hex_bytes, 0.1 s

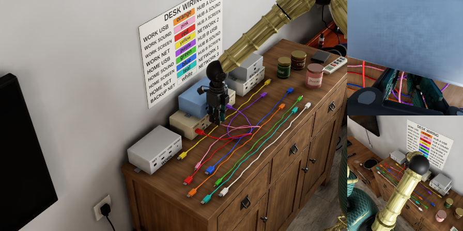R 111 1152 1437, 0 100 0, 65 0 76, 20. Camera 1211, -4 62 79, 100 6 0

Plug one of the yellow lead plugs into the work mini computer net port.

7B07D47887F67E87ABD24
